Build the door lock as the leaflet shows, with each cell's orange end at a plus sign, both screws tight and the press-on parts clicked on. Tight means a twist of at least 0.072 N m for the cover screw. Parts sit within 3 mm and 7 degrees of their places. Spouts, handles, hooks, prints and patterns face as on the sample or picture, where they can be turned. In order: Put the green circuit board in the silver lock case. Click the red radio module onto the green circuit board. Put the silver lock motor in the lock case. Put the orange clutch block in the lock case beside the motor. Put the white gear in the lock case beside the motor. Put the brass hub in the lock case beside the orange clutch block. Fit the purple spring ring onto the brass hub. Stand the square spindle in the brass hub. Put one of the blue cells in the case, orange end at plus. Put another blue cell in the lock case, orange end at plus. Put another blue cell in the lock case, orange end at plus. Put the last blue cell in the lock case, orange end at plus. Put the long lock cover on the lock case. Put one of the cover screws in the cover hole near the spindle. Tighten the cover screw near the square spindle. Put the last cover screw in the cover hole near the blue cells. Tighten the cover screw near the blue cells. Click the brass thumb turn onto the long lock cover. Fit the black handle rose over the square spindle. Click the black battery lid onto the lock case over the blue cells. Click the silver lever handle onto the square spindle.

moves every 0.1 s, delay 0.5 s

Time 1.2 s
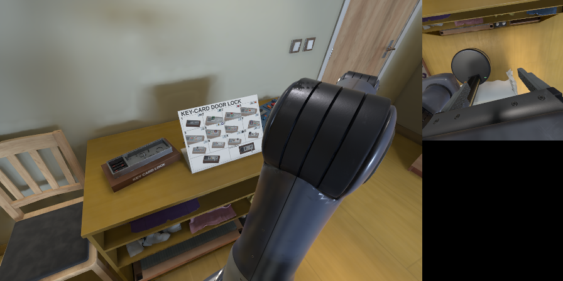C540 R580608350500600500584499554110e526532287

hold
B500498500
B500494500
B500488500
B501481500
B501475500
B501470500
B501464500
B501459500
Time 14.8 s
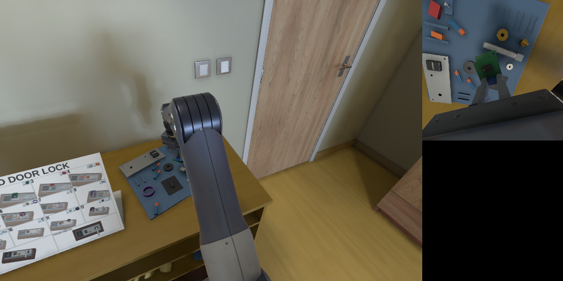C540 R464655402500600500594500465021e491556332

R480486453499487500500
R480486453499487500500
R480486453500488501500
R481487455500490501500
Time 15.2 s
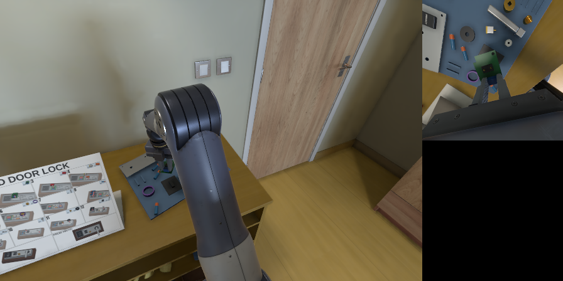C540 R455649382500600500599500487021e489546317

R484488460499492500500
R487490467499494500500
R492494481499496500500
hold
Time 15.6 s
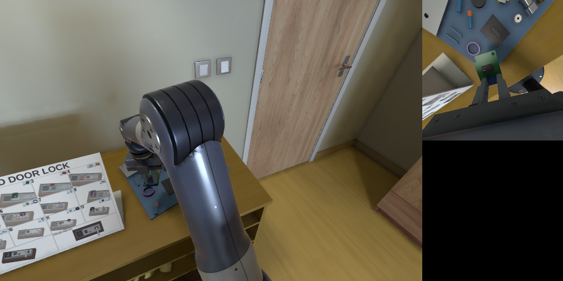C540 R445643361501600500600499508021e489540304

hold
hold
hold
hold
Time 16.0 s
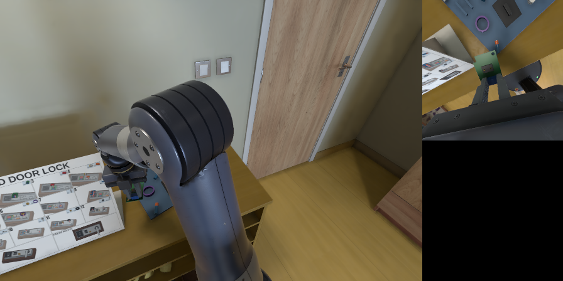C540 R437637343500600500598500522021e490536293

hold
R501500501
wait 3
B500502500
B501507500
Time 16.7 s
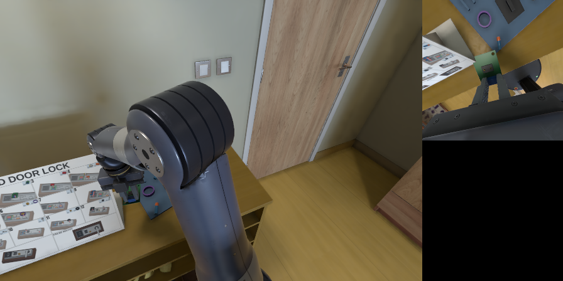C540 R436637342501600499597500522021e490536294

B503514500
B505521500
B506528500
B508536500
B509542500
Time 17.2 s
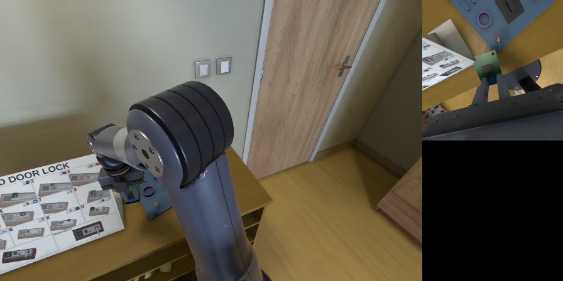C540 R436637343500600499597500522021e489536293

B510547500
B511552500
B512556500
B513560500
